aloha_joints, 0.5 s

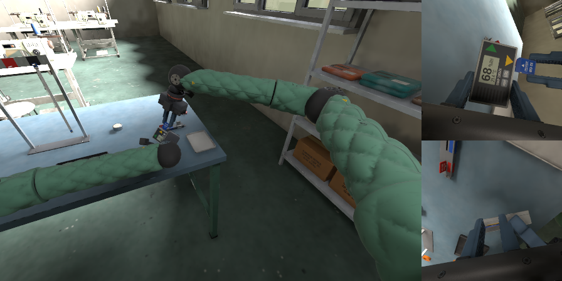R joints 84 32 -83 91 -88 75 -79, 863 -18 136, 6 34 -94, -68 -67 -29, 23. L joints 69 31 -87 115 4 -84 138, 812 -1 81, 91 1 -41, 32 -64 70, 55. Torso joints 606. Camera 149 -22 578, 76 -20 -62, -25 -97 0
[1.206, 0.542, -1.526, 2.008, 0.066, -1.474, 2.407, 0.50, 1.470, 0.553, -1.453, 1.583, -1.528, 1.302, -1.373, 0.21, 0.606]

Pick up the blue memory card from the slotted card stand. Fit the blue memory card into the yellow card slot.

[1.206, 0.543, -1.526, 2.009, 0.065, -1.475, 2.407, 0.36, 1.464, 0.549, -1.456, 1.586, -1.535, 1.295, -1.367, 0.11, 0.606]
